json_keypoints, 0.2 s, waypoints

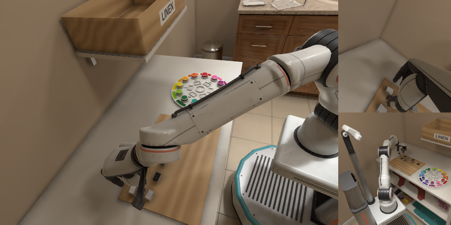R 575 558 854, 1 1 -100, 97 25 1, 30, tips 21 30 177, 22 102 178, 9 61 105, -14 57 94, -30 55 85. Camera 282 663 1438, 43 -54 -72, -85 -52 -11
{"arm": {"points": [573.6, 556.9, 974.5, 550.2, 552.3, 854.2, 598.9, 564.6, 854.8], "thumb": [21.4, 30.4, 176.5], "index": [21.7, 102.5, 178.5], "middle": [8.8, 61.5, 105.2], "ring": [-14.0, 57.3, 93.8], "little": [-30.0, 55.1, 84.8]}}

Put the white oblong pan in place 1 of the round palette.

{"arm": {"points": [574.4, 556.9, 957.8, 558.4, 553.9, 837.7, 590.9, 562.4, 837.9], "thumb": [21.4, 41.9, 176.6], "index": [21.7, 89.0, 178.5], "middle": [8.6, 62.0, 105.0], "ring": [-14.1, 57.4, 94.1], "little": [-29.5, 55.1, 84.8]}}
